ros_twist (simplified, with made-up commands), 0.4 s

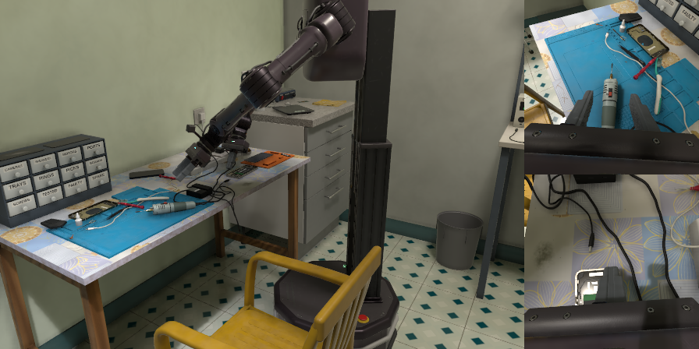R 439 -213 43, 28 49 -82, 86 -50 0, 0. L 579 156 136, 70 30 -65, 38 -92 -1, 52. Base. Camera 273 1504 603, 1 -94 -33, -100 -1 -2

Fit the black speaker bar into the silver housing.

right_twist: {linear: {x: -0.055, y: -0.058, z: 0.018}, angular: {x: -0.21, y: 0.15, z: -0.10}}
right_gripper: {position: 0.040}
left_twist: {linear: {x: 0.000, y: 0.000, z: 0.000}, angular: {x: 0.00, y: 0.00, z: 0.00}}
left_gripper: {position: 0.052}
cmd_vel: {linear: {x: 0.000, y: 0.000}, angular: {z: 0.000}}
